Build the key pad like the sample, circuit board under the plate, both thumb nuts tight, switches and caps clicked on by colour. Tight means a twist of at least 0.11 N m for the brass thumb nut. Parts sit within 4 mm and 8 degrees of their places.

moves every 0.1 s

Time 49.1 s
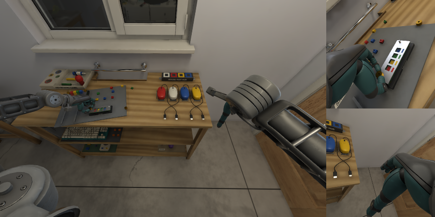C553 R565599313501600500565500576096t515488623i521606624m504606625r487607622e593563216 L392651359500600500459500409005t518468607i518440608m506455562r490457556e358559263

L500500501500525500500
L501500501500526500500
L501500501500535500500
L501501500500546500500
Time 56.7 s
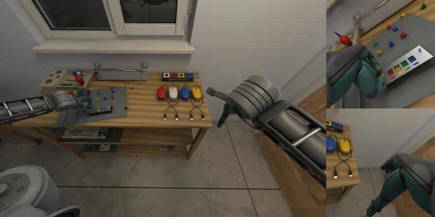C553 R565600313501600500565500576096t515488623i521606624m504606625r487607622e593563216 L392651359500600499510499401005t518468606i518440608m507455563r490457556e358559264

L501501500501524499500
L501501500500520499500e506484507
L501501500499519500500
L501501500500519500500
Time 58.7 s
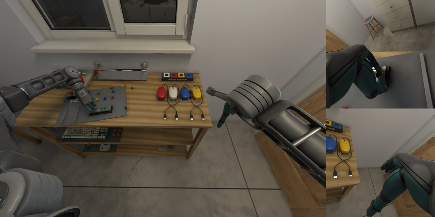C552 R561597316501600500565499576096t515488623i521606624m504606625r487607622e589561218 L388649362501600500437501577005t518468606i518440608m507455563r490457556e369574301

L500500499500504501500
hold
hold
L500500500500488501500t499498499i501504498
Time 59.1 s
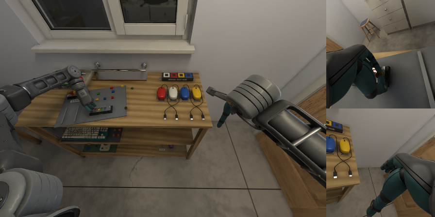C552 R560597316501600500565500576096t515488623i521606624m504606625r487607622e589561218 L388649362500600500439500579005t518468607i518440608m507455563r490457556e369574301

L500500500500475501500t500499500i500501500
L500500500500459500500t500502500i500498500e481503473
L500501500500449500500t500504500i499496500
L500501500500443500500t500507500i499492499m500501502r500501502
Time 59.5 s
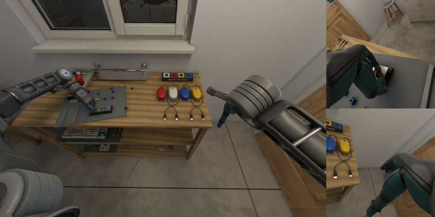C552 R560597316501600500565500576096t515488623i521606624m504606625r487607622e589561218 L388649362500600500409500541009t517470607i518438608m507455563r490457556e363575292

L499500500500442500500t500507500m500501506r500501505
L499500501500441500500t500502500i500497500r500503506
L499500500500442500500t500499500m500500506r500502506e482491451
L499500500500446500500m500500506r500501505
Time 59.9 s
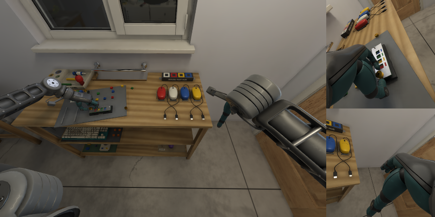C552 R560597316501600500565500576096t515488623i521606624m504606625r487607622e589561218 L388650362499600499407499463016t518475607i517432608m507456569r490460562e354573274

L499500500501450500500
L499500500501458500500
L500500500501470500500r500500501
L500500500500479500500
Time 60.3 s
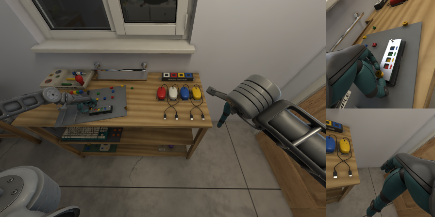C552 R560597316501600500565500576096t515488623i521606624m504606625r487607622e589561218 L388650362499600499442499418015t518474607i517432608m507456574r490460566e353562266

L500500501500482500500m500500501
L500500500500482500500
L500500500500482500500
L500500499500482499500e510476511
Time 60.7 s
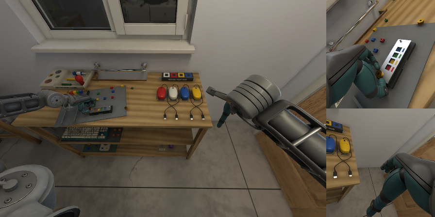C552 R560597316501600500565500576096t515488623i521606624m504606625r487607622e589561218 L387649362499600499464499407015t517474607i517433608m507456574r490460566e356550271

L501501499500482499500
L501500499500481500500
L500500500500481500500
L499499501500481500500
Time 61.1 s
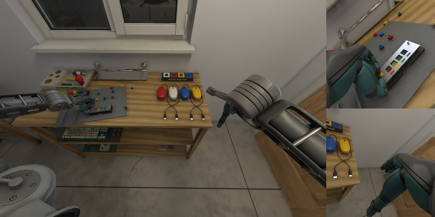C552 R560597316501600500565500576096t515488623i521606624m504606625r487607622e589561218 L388649362500600499488499401015t517474607i517433608m507456574r490460566e356549270

L499500501500481500500
L499500501500479500500
L500500500500468500500
L500500499499454501500
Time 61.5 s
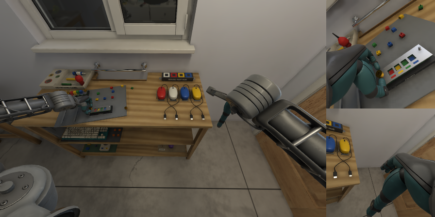C552 R560597316501600500565500576096t515488623i521606624m504606625r487607622e589561218 L387649362500600499520499402015t517474607i517433608m507456574r490460566e354555269

L501500500500445501500
L500499501500442501500
L499499500500441501500
L499500500499441501500
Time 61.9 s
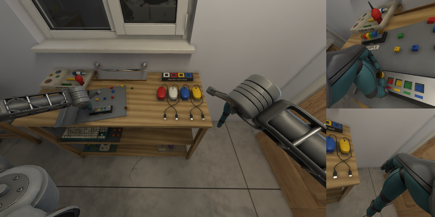C552 R560597316501600500565499576096t515488623i521606624m504606625r487607622e589561218 L387649362501600500577500436015t517474607i517432608m507456574r490460566e358563282

L501501499499441501500
L501500499499443501500
L501500499499459501500
L501500500499481500500
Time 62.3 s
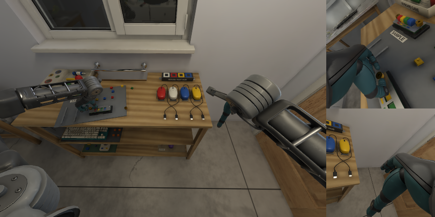C552 R560597316501600500565499576096t515488623i521606624m504606625r487607622e588561218 L387649362500600500599500513015t517474607i517433608m507456574r490460566e365569296

hold
L500501499
hold
hold
L500500500t500496500i500504500
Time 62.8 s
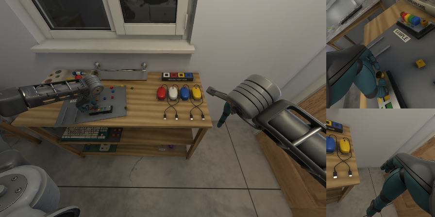C552 R560597316501600500565499576096t515488623i521606624m504606625r487607622e589561218 L387649362500600500599500517015t517474607i517433608m507456574r490460566e365569296

Lt500495500i500505500
Li501506500
L501500500t500500499i501506500
Lt500503499i501506499
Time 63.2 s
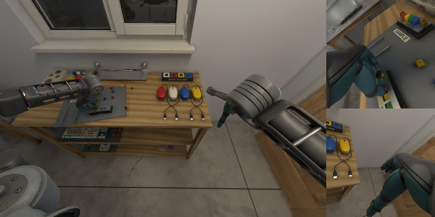C552 R560597316501600500565500576096t515488623i521606624m504606625r487607622e588561218 L388649362500600500599500517008t517471607i518440608m507456574r490460566e365569296

Li501506500
Lt500499500i500502499
Lt500495499i500503497m500500498r500500498
Lt501493498i501505496m500500497r500500497
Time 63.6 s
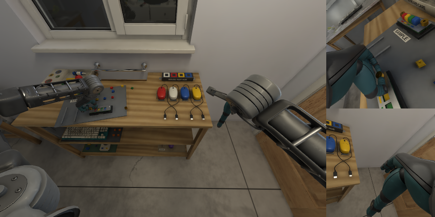C552 R560597316501600500565500576096t515488623i521606624m504606625r487607622e589561218 L388649362500600500599500517006t517470606i518441608m507456573r490460565e366569296

Lm500500497r500500497
Li501507497m500500497r500500497
Lt499499499i500505498m500500497r500500497
Li501504498m500500497r500500497
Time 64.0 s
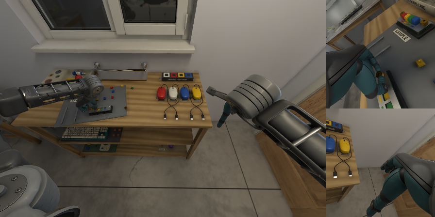C552 R560597316501600500565500576096t515488623i521606624m504606625r487607622e589561218 L388649362500600500599500517005t518468606i518441608m507456570r490460561e365569296

L500500501i501505498m500500497r500499498
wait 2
L500500500500501500500
L500500501500519500500e491499488
L500500501500543499500
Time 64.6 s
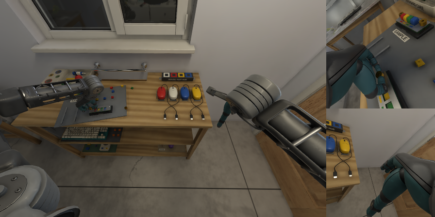C552 R560597316501600500565499576096t515488623i521606624m504606625r487607622e589561218 L388649362500600500600500509005t518469606i518441609m507456567r490459559e365569295

L500500500500558499500
L500500500500561500500i501505497
L501500500501561500500i501506497r500499500e481481454
L501500499501561499500t499498499m500500499r500499499
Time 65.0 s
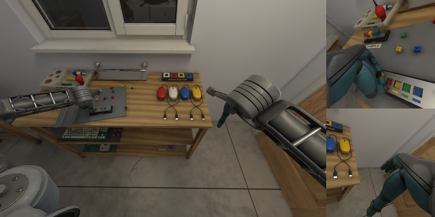C552 R560597316501600500565500576096t515488623i521606624m504606625r487607622e589561218 L388649362499600499582500442005t518469606i518441608m507456567r490459559e357563280

L501500499500558499500t499497499i501507497m500499498r500499498
L501501499500555499500t500496498i502508496m500500497r500499498
L501501499500546499500m500499497r500499498
L500501499501532499500
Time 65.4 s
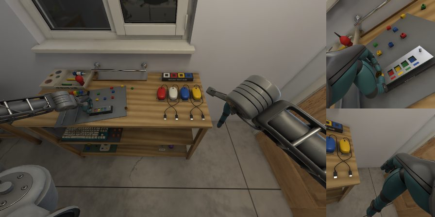C553 R565600313501600500565500576096t515488623i521606624m504606625r487607622e593563216 L392651359499600499510500401005t518468606i519441609m507455564r490457557e359556266

L500501499500520499500e504487502
L500501499500515499500t499498498i500507496
L500501499500514500500
L500501499500514500500i501507496
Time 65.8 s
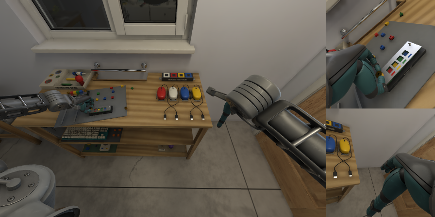C552 R560597316501600500565499576096t515488623i521606624m504606625r487607622e589561218 L388649362500600500487500401005t518468606i518440609m507455563r490457556e357548270

L500501499499514500500t499497498i502508496e508485511
L499501500500514500500
L499500500500515500500
L499500500500519500500t499498498i501507496r500500499
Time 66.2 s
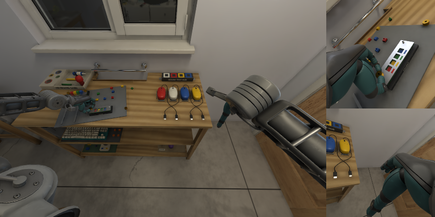C553 R565599314501600500565499576096t515488623i521606624m504606625r487607622e593563216 L392652359500600500468500405005t518468606i519441609m507455563r490457556e362549269

L500500500500523500500t499497498i501508496
L500500500500525500500
L500500500500525500500t499498498
L500500500500529500500i501507496
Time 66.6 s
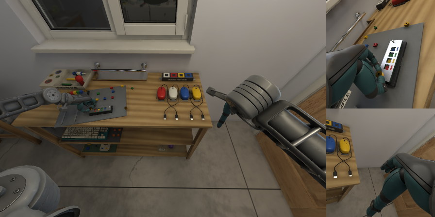C553 R565600313501600500565500576096t515488623i521606624m504606625r487607622e593563216 L392652359500600500438500422005t518468606i519440609m507455563r490457555e357565264

L500500500500539500500t499500499i501506497
L500500500500550500500i500505497m500501501r500500502
L500500500501557500500i501507497m500501502r500501502
L500500500501560500500t499498499m500500501
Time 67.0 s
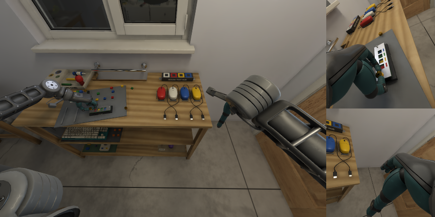C553 R565600313501600500565499576096t515488623i521606624m504606625r487607622e593563216 L393652359501600500404501473006t518469606i518441608m507456564r490457557e359576273

L499499500501562501500t499497499i501507497
L499500500500562501500i501508496m500500499r500499499
L499500500500562501500t499496498i501509495m500500499
L499500500500558501500i502508495
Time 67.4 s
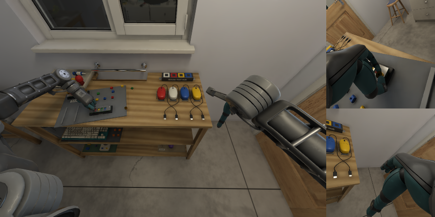C553 R565600313501600500565499576096t515488623i521606624m504606625r487607622e593563216 L393652359501600500411501545005t518468607i518441609m507455564r490457557e369576292

L499500500500538501500
L499500500499516501500
hold
Lt499498498i500506496
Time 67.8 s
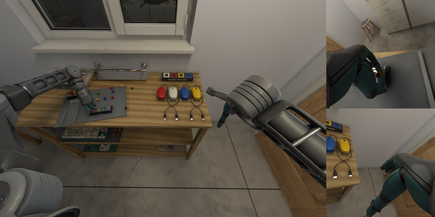C553 R565599313501600500565499576096t515488623i521606624m504606625r487607622e593563216 L393652359501600499438501579005t517468607i519441609m507455563r490457556e374576298

Lt499500499i500504498
L499500500500494500500i500502499
L500500501500483500500t501500500i501500500
L500500501500468501500t501502500i501498500
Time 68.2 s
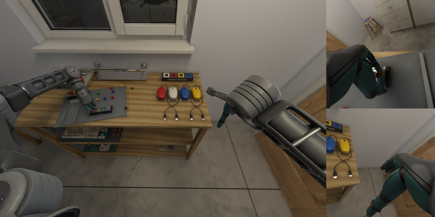C553 R565599313501600500565499576096t515488623i521606624m504606625r487607622e593563216 L393652359501600499434501576006t517469607i518440609m507455563r490457556e373576297

L500500500500454501500t500504502i500496500
L499501500500445500500t500508501i499492499m500501503r500501502
L499500500500442500500t500505500m500501506r500501505e473500451
L500500500500441500500t500500498i499496499m500501507r500501505
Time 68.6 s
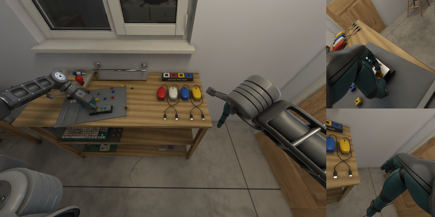C553 R565600313501600500565500576096t515488623i521606624m504606625r487607622e593564216 L392652359499600499401499512016t517476608i518433608m507456566r490458559e364575283

L501500500501441500500t500498499i499500500m500500506r500501505
L500500500501444500500m499500505r500501504
L500500500501448500500r500501504
L500500500501454500500
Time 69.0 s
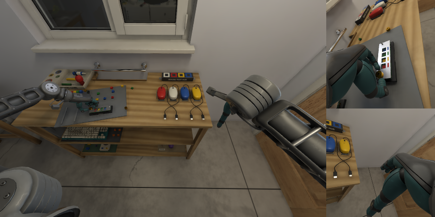C553 R565599313501600500565500576096t515488623i521606624m504606625r487607622e593563216 L392652359499600499421499439014t517474607i517432608m506457573r490459565e358570266

L500500500501466499500m500500501
L501499500500477499500
L500500500500484499500
L500500500500485500500
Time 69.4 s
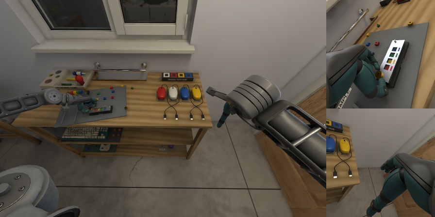C553 R565599313501600500565500576096t515488623i521606624m504606625r487607622e593563216 L392651359500600499449500414014t517474607i517432608m506457574r490459566e359558265

L500501500500486500500
L500500500500486500500e510474511
L500500500500486500500e511476512
L500500499500485500500e511479511
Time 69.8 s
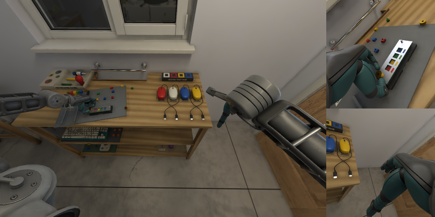C553 R565599313501600500565499576096t515488623i521606624m504606625r487607622e593563216 L392652359500600500466500406014t517474607i517432608m506457574r490459566e362548269

L501501499499484500500
L501500500500482499500
L500499501500481500500
L499499500500481500500
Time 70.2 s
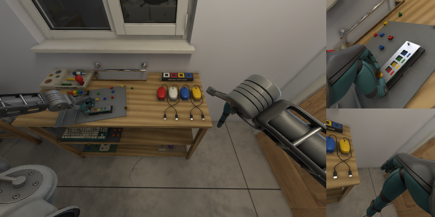C552 R560597316501600500565500576096t515488623i521606624m504606625r487607622e589561218 L388649362500600499489499401014t517474607i517432608m506457574r490459566e357547272

L500500500500481500500
L500500501500481500500
L500501500500470500500
L500500500499456501500
